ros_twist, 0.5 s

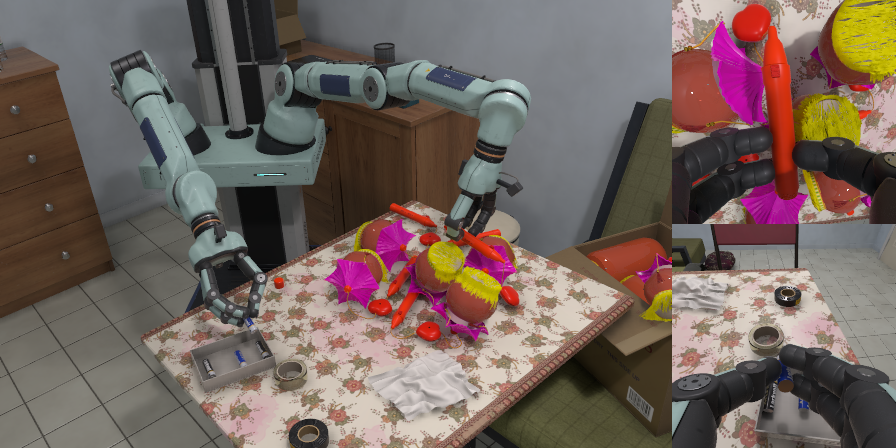R 856 216 821, 68 47 -56, 56 -83 -1, 1, tips 0 -14 176, 15 5 175, -15 14 178. L 650 634 854, 8 -28 -96, 84 -50 21, 14, tips 0 18 158, 15 -19 160, -15 -18 160. Camera 1801 545 1562, -86 -13 -50, -10 99 -8

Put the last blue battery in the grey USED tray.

right_twist: {linear: {x: 0.063, y: -0.081, z: -0.026}, angular: {x: -0.04, y: 0.05, z: -0.09}}
right_gripper: {position: 0.000}
right_thumb: {thumb_x: 0.000, thumb_y: 0.000, thumb_z: 0.000}
right_index: {index_x: 0.000, index_y: 0.000, index_z: 0.000}
right_middle: {middle_x: 0.000, middle_y: 0.000, middle_z: 0.000}
left_twist: {linear: {x: 0.000, y: 0.000, z: 0.000}, angular: {x: 0.00, y: 0.00, z: 0.00}}
left_gripper: {position: 0.000}
left_thumb: {thumb_x: 0.000, thumb_y: 0.000, thumb_z: 0.000}
left_index: {index_x: 0.000, index_y: 0.000, index_z: 0.000}
left_middle: {middle_x: 0.000, middle_y: 0.000, middle_z: 0.000}
